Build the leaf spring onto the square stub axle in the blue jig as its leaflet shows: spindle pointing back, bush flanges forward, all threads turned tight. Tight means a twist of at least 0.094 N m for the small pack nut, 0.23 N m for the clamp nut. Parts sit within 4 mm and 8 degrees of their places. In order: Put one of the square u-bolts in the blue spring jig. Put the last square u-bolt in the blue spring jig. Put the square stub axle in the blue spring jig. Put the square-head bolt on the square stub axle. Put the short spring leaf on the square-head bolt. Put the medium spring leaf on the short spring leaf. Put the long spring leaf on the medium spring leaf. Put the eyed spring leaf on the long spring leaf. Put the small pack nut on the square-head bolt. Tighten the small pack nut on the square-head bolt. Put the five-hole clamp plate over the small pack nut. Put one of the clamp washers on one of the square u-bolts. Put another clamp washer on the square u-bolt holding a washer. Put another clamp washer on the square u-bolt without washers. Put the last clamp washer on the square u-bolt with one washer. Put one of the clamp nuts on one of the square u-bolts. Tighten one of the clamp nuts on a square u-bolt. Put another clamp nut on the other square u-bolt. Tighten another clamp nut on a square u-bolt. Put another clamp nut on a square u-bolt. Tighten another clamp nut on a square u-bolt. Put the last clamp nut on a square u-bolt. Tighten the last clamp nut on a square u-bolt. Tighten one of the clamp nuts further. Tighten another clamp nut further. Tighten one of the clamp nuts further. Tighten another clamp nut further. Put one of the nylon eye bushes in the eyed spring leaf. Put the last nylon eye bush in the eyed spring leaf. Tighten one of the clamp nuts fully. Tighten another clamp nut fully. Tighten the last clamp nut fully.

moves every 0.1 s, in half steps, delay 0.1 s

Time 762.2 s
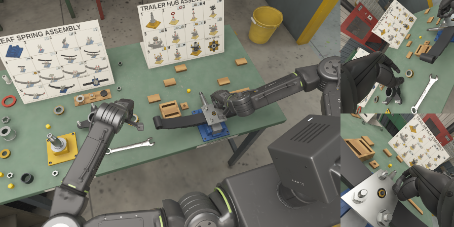C561 R555724384497600508457492590000t521546578i516545590m506537552r492536547l482535543e638655372 L471690349500600500487500401006t512474604i513448605m505464563r492466556l482467550e447654255

R518498489500514500500t497500508i505480485
R518500491500520500500t497501507i505479484e482494503
R518502491500528500500t497502503i505479481e465480504
R518504491500532500500t498502501e455472503
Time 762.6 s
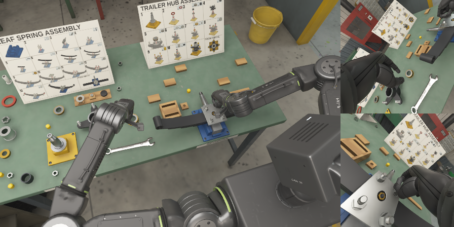C561 R555723384498600508467492594000t521551579i516542591m506537552r492536547l482535543e636655372 L471690349500600501487501401006t512474604i513448605m505464563r492466556l482467550e447654254

R518504491500534500500l499500500e451470501
R518504489500534500500e452472500
R518504489500534500500t497501501e453472498
R518504489500534500500e451470495
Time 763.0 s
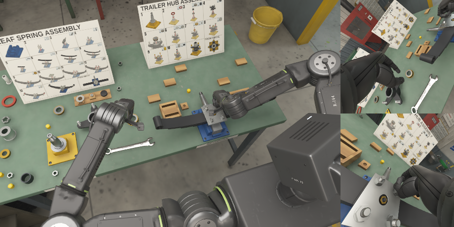C561 R555724384500600508487492599000t522552578i516542590m506537552r492536547l481535543e628649372 L471690349500600500487500401006t512474604i513448605m505464563r492466556l482467550e447654254

R518502489500534500500l501500500e450468493
R518502489500524500500e462478494
Rt494487511i501497499m500500503r500499502l501499502e480486496
Rm500499505r500499503l501499503
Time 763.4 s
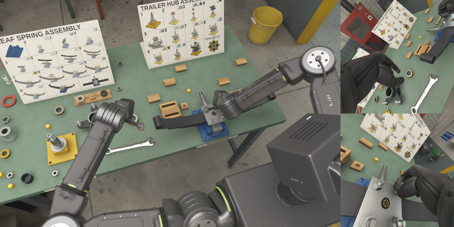C561 R555724384501600508504492600000t521551578i516541590m506537552r492536547l482535543e620644371 L471690349500600500487500401006t512474604i513448605m505464563r492466556l482467550e447654254

Rt494490509i501495497m500499505r500499504l501499504
Rt499508498i505477479m500500502r500500501l500500501
R518508495t501510495i504476477m500501499
R525508493t499502501i503483485m500501500r500499500l500501500
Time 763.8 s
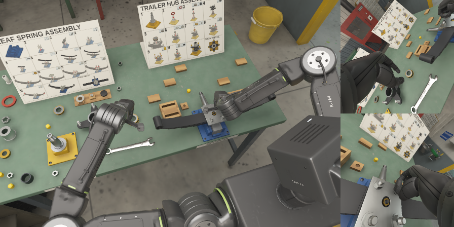C561 R555723384501600508504492600000t518549581i516543592m505537557r492535551l482534546e619643371 L471690349500600501487501401006t512474604i513448605m505464563r492466556l482467550e447654254

R531510489t497485508i500501496m500500503r500499503l500500501e504494499
R533510489t496475511i498513500m500499506l501498503
Rt496471511i498516500m500500505r500499503l501498503
R530508493500500500500t496471510i497516500m500499504r500499502e502498501
